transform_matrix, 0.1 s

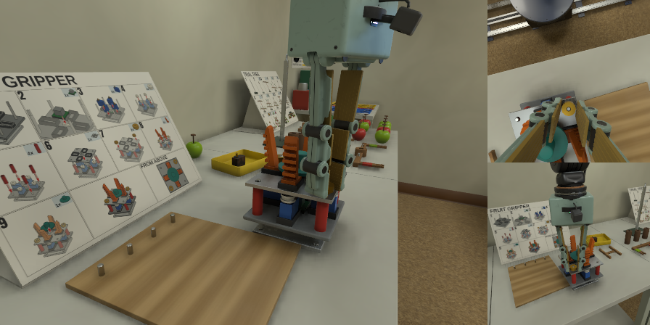R 647 -281 129, 0 0 -100, 73 68 0, 30. Base. Camera 758 120 278, 3 -95 -31, -100 -3 2
matrix: -0.678 0.735 -0.002 0.647 0.735 0.678 0.001 -0.281 0.002 -0.001 -1.000 0.129; gripper: 0.030
base: 0.000 0.000 0.000

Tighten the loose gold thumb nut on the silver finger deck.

matrix: -0.649 0.761 -0.002 0.648 0.761 0.649 0.001 -0.281 0.002 -0.001 -1.000 0.129; gripper: 0.000
